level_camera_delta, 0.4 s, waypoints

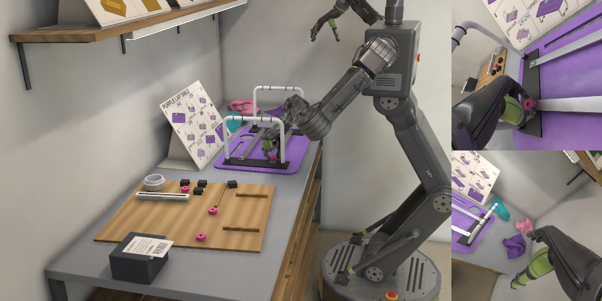R 447 332 2210, 1 100 0, -90 1 43, 96, tips 15 -12 123, 21 106 124, 4 106 125, -13 107 122, -28 104 102. L 153 702 1710, 3 99 -15, 98 -1 17, 11, tips 17 -29 124, 15 -66 125, 7 -44 66, -10 -40 59, -21 -40 53. Base. Camera 742, -2 36 93, 100 5 0

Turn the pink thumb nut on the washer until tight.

R500500500500500500500t500500500i500500500r500500500 L500499500500506500489t502462482i507537481m500499497r500499498l500499499 B500500500
